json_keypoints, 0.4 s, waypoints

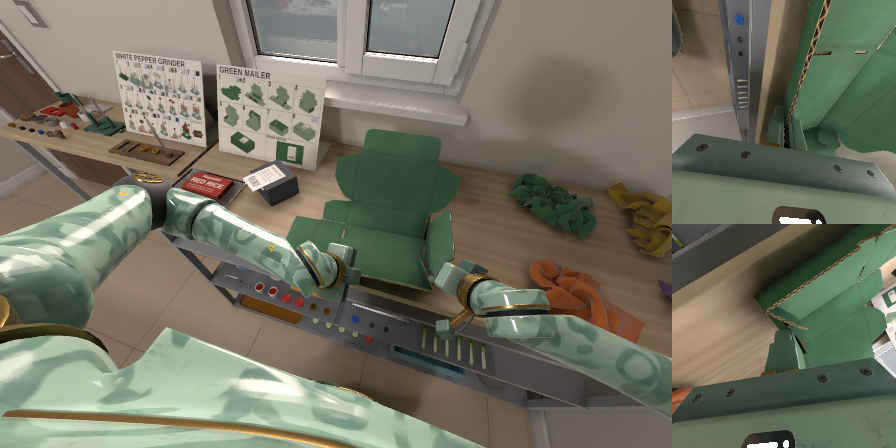R 425 -124 84, 63 29 -72, 2 92 38, 0. L 382 53 44, 48 -33 -81, 87 2 50, 3. Base. Head 17 52. Camera 123 22 562, 59 18 -78, 29 -96 0
{"right": {"points": [348.8, -158.4, 170.8, 424.3, -133.3, 80.4, 424.7, -114.8, 88.0]}, "left": {"points": [325.1, 92.9, 141.7, 392.3, 53.4, 49.8, 372.2, 52.9, 38.2]}, "base": [0.0, 0.0, 0.000], "head": [0.299, 0.899]}

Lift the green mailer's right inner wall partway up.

{"right": {"points": [344.6, -190.2, 184.6, 413.1, -163.5, 89.3, 413.3, -144.9, 96.8]}, "left": {"points": [338.7, 92.9, 148.9, 392.6, 50.1, 50.1, 374.2, 50.2, 42.1]}, "base": [0.0, 0.1, 0.000], "head": [0.296, 0.899]}
